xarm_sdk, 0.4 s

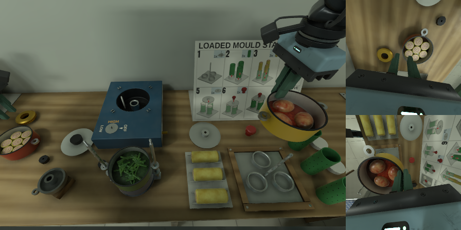R 470 -253 1068, 1 -1 -100, 98 18 0, 4. L 526 547 926, -2 1 -100, -100 4 2, 22. Base. Head 0 50. Camera 186 0 1319, 64 0 -77, 0 -100 0
right.set_servo_cartesian([469.7, -253.2, 1067.8, 179.8, 0.6, 100.5])
right.set_gripper_position(32)
left.set_servo_cartesian([525.7, 546.8, 925.8, 179.0, 0.7, -92.2])
left.set_gripper_position(171)
base.move(0.0, 0.0, 0.0)
head.move(0.0, 50.1)

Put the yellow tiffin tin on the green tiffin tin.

right.set_servo_cartesian([451.1, -130.6, 1081.3, 180.2, 0.3, 97.6])
right.set_gripper_position(0)
left.set_servo_cartesian([526.1, 547.1, 903.4, 179.3, 0.8, -92.2])
base.move(0.0, -0.2, 0.0)
head.move(0.1, 50.1)
